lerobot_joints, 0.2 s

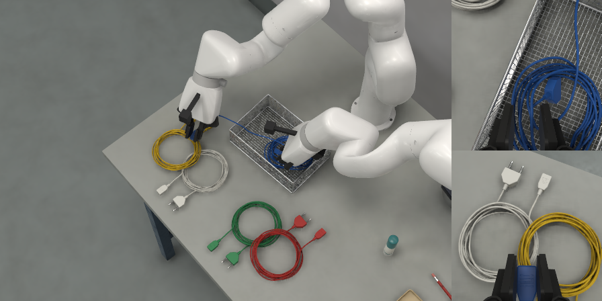R joints -21 9 -2 130 59 35 -105, 552 -474 126, 48 32 -82, 55 -83 0, 17. L joints 84 41 -23 93 16 24 6, 370 -300 104, 27 -34 -90, -77 -64 0, 22. Camera 889 448 1880, -19 -42 -89, -87 49 -4
{"right_j1.pos": -21.3, "right_j2.pos": 9.0, "right_j3.pos": -2.4, "right_j4.pos": 130.5, "right_j5.pos": 58.8, "right_j6.pos": 34.7, "right_j7.pos": -105.3, "right_grip.pos": 19, "left_j1.pos": 84.2, "left_j2.pos": 40.8, "left_j3.pos": -22.7, "left_j4.pos": 93.4, "left_j5.pos": 16.2, "left_j6.pos": 24.0, "left_j7.pos": 5.9, "left_grip.pos": 25}

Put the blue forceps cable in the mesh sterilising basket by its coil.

{"right_j1.pos": -20.7, "right_j2.pos": 4.8, "right_j3.pos": -2.3, "right_j4.pos": 135.3, "right_j5.pos": 58.4, "right_j6.pos": 32.8, "right_j7.pos": -104.2, "right_grip.pos": 0, "left_j1.pos": 86.7, "left_j2.pos": 33.4, "left_j3.pos": -24.2, "left_j4.pos": 100.3, "left_j5.pos": 14.1, "left_j6.pos": 21.6, "left_j7.pos": 5.0, "left_grip.pos": 25}
